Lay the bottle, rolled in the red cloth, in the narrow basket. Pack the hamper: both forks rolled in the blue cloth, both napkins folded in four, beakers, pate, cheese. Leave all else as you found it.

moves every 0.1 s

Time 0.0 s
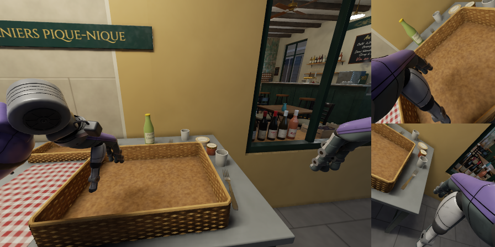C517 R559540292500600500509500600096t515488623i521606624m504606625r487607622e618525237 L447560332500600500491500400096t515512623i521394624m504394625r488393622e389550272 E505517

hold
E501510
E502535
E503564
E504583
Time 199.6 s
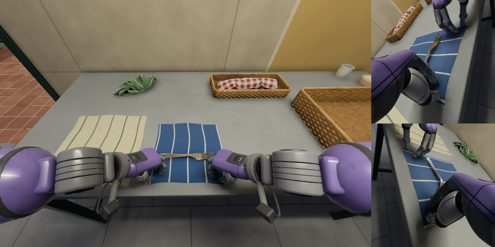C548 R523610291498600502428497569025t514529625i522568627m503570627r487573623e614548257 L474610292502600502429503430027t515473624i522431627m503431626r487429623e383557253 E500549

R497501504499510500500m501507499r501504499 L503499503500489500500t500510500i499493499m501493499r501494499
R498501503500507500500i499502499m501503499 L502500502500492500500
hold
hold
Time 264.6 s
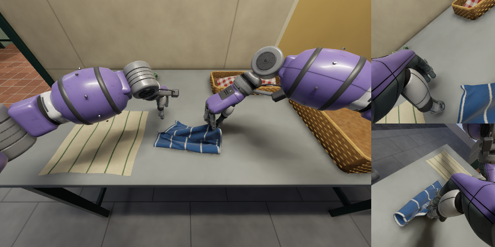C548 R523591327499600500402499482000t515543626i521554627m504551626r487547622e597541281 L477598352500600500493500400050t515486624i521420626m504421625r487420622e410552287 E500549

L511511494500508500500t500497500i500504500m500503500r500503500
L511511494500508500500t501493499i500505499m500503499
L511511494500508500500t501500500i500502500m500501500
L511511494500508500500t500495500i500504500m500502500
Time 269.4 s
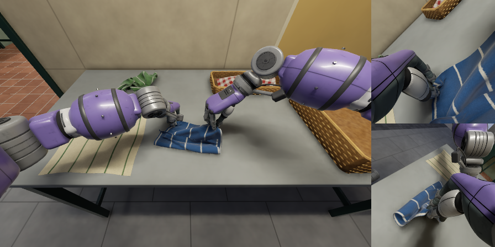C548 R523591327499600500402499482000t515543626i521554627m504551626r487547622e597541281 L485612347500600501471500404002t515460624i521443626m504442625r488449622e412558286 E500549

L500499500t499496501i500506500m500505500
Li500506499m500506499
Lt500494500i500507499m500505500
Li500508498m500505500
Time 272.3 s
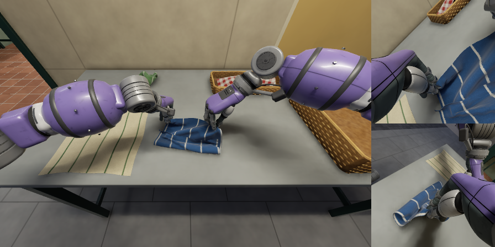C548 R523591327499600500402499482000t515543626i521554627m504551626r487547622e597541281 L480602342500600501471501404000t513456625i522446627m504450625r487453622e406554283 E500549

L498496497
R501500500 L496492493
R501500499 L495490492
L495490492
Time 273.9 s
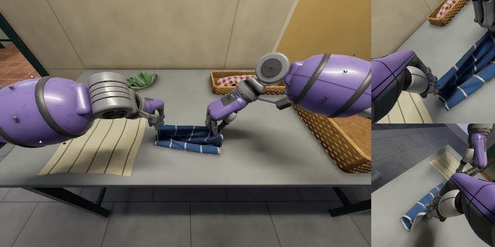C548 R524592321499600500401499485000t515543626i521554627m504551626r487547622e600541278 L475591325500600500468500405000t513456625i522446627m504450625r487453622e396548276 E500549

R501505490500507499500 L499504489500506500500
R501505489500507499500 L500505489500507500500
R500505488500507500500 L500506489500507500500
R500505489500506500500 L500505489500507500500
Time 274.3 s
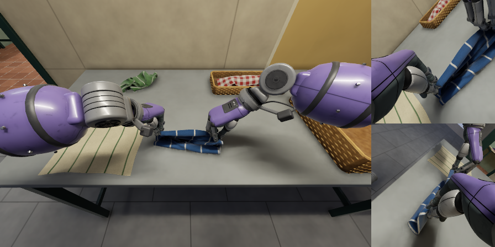C548 R524594316499600500400499495000t515543626i521554627m504551626r487547622e604541274 L475593320500600501459500409000t513456625i522446627m504450625r487453622e393549273 E500549

R500506489500506500500 L499506489499507500500
R500506490500506500500 L499506489499506500500
R500507490500504500500e505497494 L500508490500504500500
R500508491 L500509491
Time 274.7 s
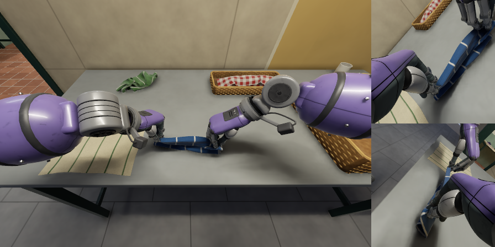C548 R524597312500600500400500502000t515543626i521554627m504551626r487547622e607541271 L475597316500600500452500412000t513455625i522446627m504450626r487453622e391550271 E500549

R501508492 L500509492
R501509492 L500510492
R501509493 L500510492
R500509492 L500510492
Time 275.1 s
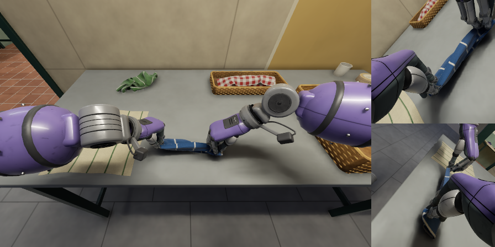C548 R524601309500600500400500502000t515543626i521554627m504551626r487547622e608542269 L475601312500600500452500412000t513455625i522446627m504450626r487453622e390552269 E500549

R500509493 L500510493
R501509493 L499509494
R501509494 L499509495
R500508496 L500509495e499501499
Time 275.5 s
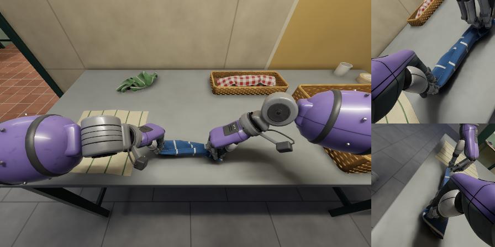C548 R524605306500600500400500502000t515543626i521554627m504551626r487547622e609544268 L474604310500600500452500412000t513455625i522446627m504450626r487453622e390554267 E500549

R500507497 L500508496
R500507498 L499507498
R500507498 L500507498
R500507498 L500507498
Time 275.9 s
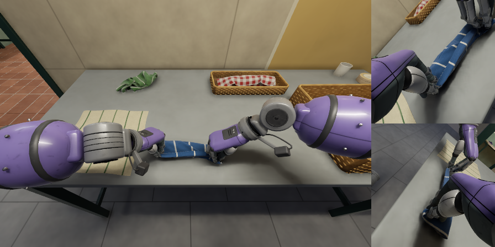C548 R524608305500600500400500502000t515543626i521554627m504551626r487547622e609545267 L475608308500600500452500412000t513455625i522446627m504450626r487453622e390555266 E500549

R500505499
hold
hold
hold
R501501499 L500502499
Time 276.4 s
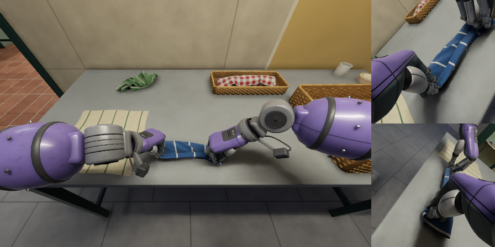C548 R524609305500600500400500502000t515543626i521554627m504551626r487547622e609545267 L474608308500600500452500412000t513455625i522446627m504450626r487453622e390555266 E500549

R501503499 L500504498
R500504499 L500505498
R500504499t502522492m501493497 L500504498i497514494m500505497
R501503498t501513495i500493497m500500498r500506501 L499503497t503488496i498508497m500500499r500495500
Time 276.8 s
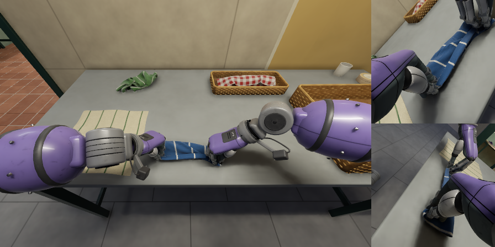C548 R524610304500600500400500502000t515543626i521554627m504552626r487547622e609546267 L475610307500600500452500412000t512455625i521446627m504449626r487453622e390556266 E500549

R501501497t501494499i500507499m500511499r499515501 L499501496t503505499i499496499m500491500r500489500
R501500497t500482499i500516500m500520500r499522500 L499500496t503518500i500488499m500486500r499478502
R501500497t500477499i500517499m500516500r501515500 L500500496i500484500m500487500r500484500
R501500497t500483499i500511499m500510500r501510499 L500500495t501515500i500489500m500492500
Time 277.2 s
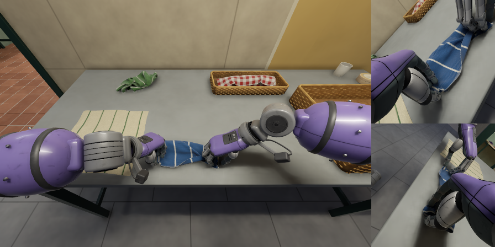C548 R525610303500600500400500502029t515526624i521570626m504570626r487567622e609546266 L474610305500600500452500412021t515470625i521433626m504435625r487433623e389556265 E500549

R501500498t500493499r501505500 L500500495t500506500i500497500
R501499498t500499500m500501500 L500500496i500501499
R501499497r500502500 L500500496
hold
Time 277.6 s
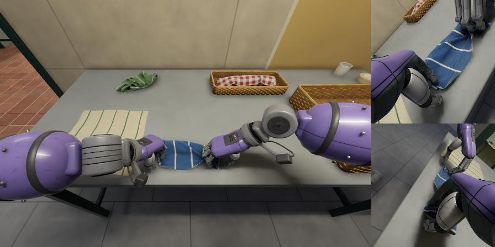C548 R525610302500600500400500502035t515522624i521572625m504572625r488571622e610546265 L474610304500600500452500412026t515474625i521432625m504433625r487432622e389556264 E500549

hold
hold
R500499499 L499499498
R501497498 L498498495
R502496498 L497497494
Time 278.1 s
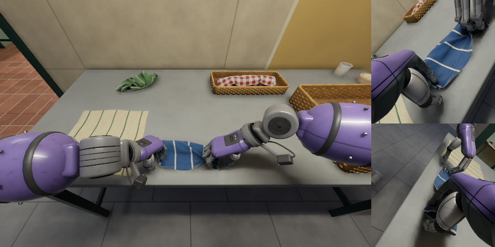C548 R525610301500600500400500502035t515522624i521572625m504572625r488572622e610545265 L474610302500600500452500412026t515474625i521432625m504433625r487432622e388556263 E500549

R501495498 L497496495
R501493499 L497494496
R501492499 L497492498
R502491500 L498491499
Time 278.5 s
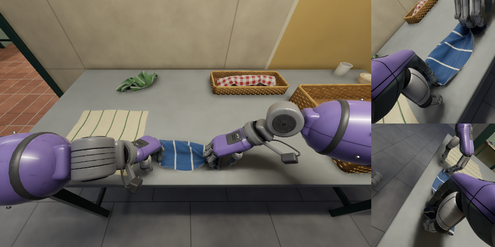C548 R526607301500600500400500502035t515522624i521572625m504572625r488572622e611544264 L472607301500600500452500412026t515474625i521432625m504433625r487432622e387555262 E500549

R502490501 L498490500
R501490502 L497489501
R501491502500501499500t500497500i500503500m500503500r500503500 L495490502t500502500i500498500m500497500r500498500
R501492504500507500500t500491500i500509500m500509500r500509500e502492499 L493491505500499500500t500507500i500493500m500492500r500492500
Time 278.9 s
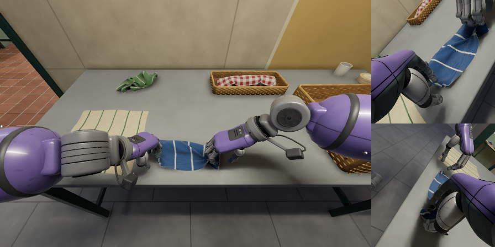C548 R527603301500600500400500502036t515522624i521572625m504572625r488573622e612543264 L471603301500600500452500412027t515474625i521432625m504432625r487432622e385552261 E500549

R500492505500513500500t500486500i500513500m500514500r500514500 L491492507t500511500i500489500m500488500r500488500
R500493506499515500500t500485500i500514500m500514500r500514500 L490493508500499500500
R500494507500515500500 L489494509500498500500
R500494507500516500500 L488494510
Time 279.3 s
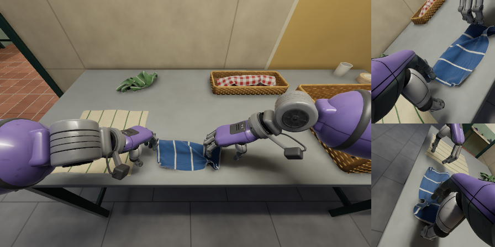C548 R527600304500600500402500520065t515507624i521587625m504587626r488587622e613540262 L467600304500600500453500412048t515484625i521422625m504421625r487421622e383549259 E500549

R499494507500516500500 L489493510500499500500
R499494507500515500500r500501500 L488493510500498500500
R500494507500515500500 L488494509
R500494507500516500500 L489494509500499500500
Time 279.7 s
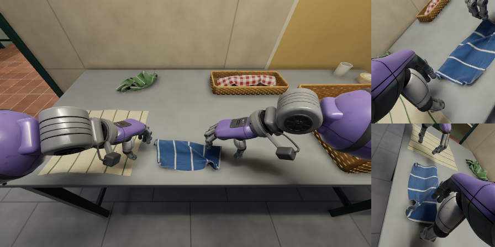C548 R526597307500600500411500545070t515504624i521589625m504589625r488590622e613540262 L462597309500600500456500410049t515485625i521421625m504421625r487420622e381546257 E500549

R500494507500516500500 L489493510500498500500
R499494507500515500500 L488493510
R499494507500515500500 L488494509500499500500e497491496
R500494507500515500500 L488494509500499500500
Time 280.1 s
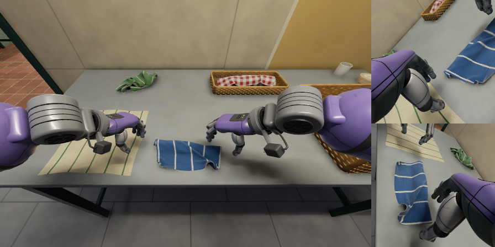C548 R526595310500600500421500562070t515504624i521589625m504589625r488590622e613540263 L457594312500600500458500409049t515485625i521421625m504421625r487420622e379543255 E500549

R500494507500516500500 L489494510500498500500
R500494507501516500500 L489493510
R499494507501515500500 L489493510500498500500
R499494506500515500500 L488494509
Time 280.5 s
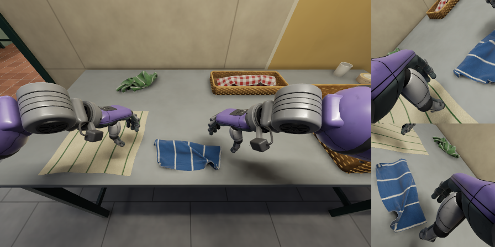C548 R526592313500600500440500580070t515504624i521589625m504589625r488590622e611541265 L452591317500600500460500408049t515485625i521421625m504421625r487420622e378541254 E500549

R500494506500515500500e494498509 L489494509500499500500
R500497504500509500500 L493496506
R500499502
hold
